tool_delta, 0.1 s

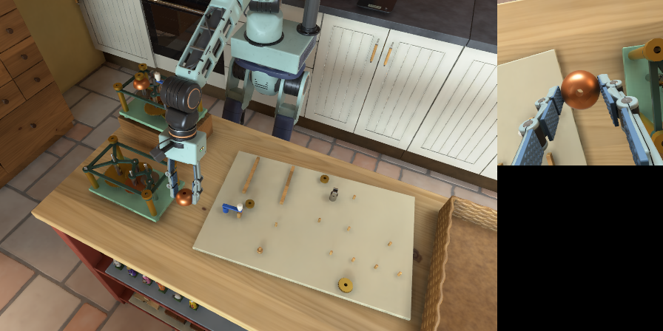R -158 740 513, -7 97 -24, -94 1 33, 50. Base. Camera 1703, 1 77 63, 100 -1 0

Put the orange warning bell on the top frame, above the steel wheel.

R490550466496499512490 B500500500
